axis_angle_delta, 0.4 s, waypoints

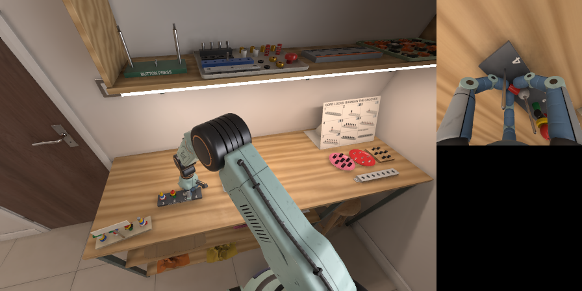R 483 272 17, -2 4 -100, -44 90 4, 12, tips 0 -10 133, 14 8 133, -14 8 133. Base. Camera 48 197 774, 70 -11 -71, -16 -99 0

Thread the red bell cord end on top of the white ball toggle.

position: 0.0 0.0 0.0; gripper: 0.6; thumb: 0.0 0.3 -0.1; index: -0.4 -0.2 -0.3; middle: 0.4 -0.2 -0.3
base: 0.0 0.0 0.0
